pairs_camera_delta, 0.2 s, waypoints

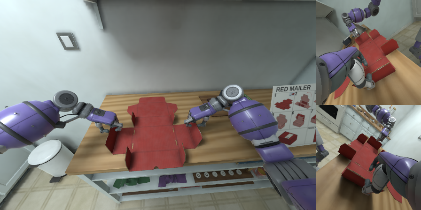R 175 109 523, -12 76 64, -99 -5 -13, 19, tips 16 22 105, 18 67 106, 6 44 71, -10 41 63. L -210 127 501, 13 75 65, -99 15 2, 18, tips 17 -23 104, 17 -67 106, 6 -44 71, -10 -41 63. Base. Head -4 40. Camera 490, 0 -77 -64

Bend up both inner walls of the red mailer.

R: position x=-60 y=+37 z=+28 rotation rx=-0.7 ry=-0.7 rz=+0.6 grip=-5 thumb thumb_x=+1 thumb_y=+2 thumb_z=+2 index index_x=-1 index_y=+1 index_z=+2 middle middle_x=+0 middle_y=+0 middle_z=+3 ring ring_x=+0 ring_y=+0 ring_z=+3 | L: position x=+58 y=+32 z=+34 rotation rx=-0.7 ry=+0.7 rz=-0.3 grip=-5 thumb thumb_x=+0 thumb_y=-2 thumb_z=+1 index index_x=-1 index_y=-1 index_z=+1 middle middle_x=+0 middle_y=+1 middle_z=+3 ring ring_x=+0 ring_y=+1 ring_z=+4 | base forward=+0 left=+0 turn_left=+0.0
